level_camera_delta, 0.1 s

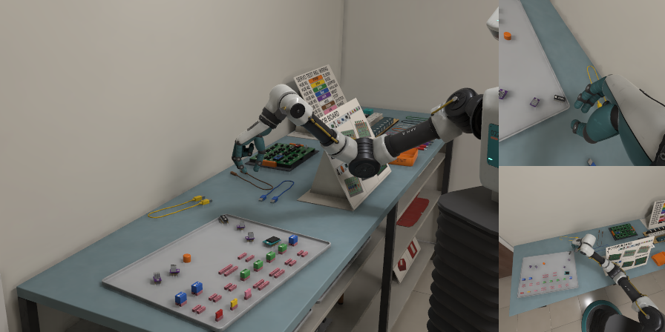R 2 559 1668, 3 100 -7, -100 3 -5, 19, tips 15 30 124, 23 64 125, 6 64 125, -10 40 66, -21 39 59. Base. Camera 722, 0 31 95, 100 0 0

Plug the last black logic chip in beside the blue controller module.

R463540472503484503501t500500500i500500500m500500500r500500500l501500500 B500500500
